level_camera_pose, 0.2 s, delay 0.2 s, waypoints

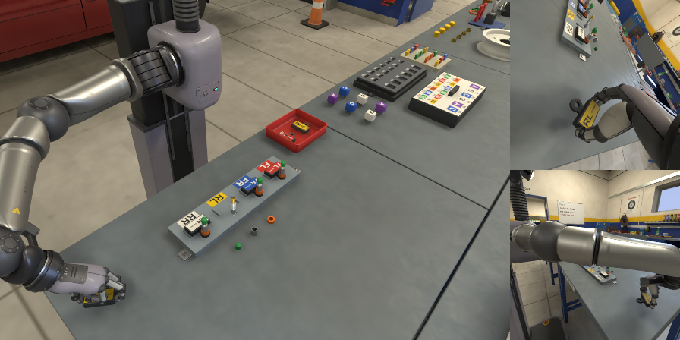R -262 628 325, 0 100 0, 99 0 17, 52, tips 13 8 104, 20 72 105, 5 72 105, -8 34 52. Base. Camera 1524, 3 68 74, 100 -4 0
R434657331500600500599500517052t500500500i500500500m500500500r500500500 B500500500

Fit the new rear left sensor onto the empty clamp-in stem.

R434639331500600500599500517037t500511499i499494500m500493499r500500498 B501501500
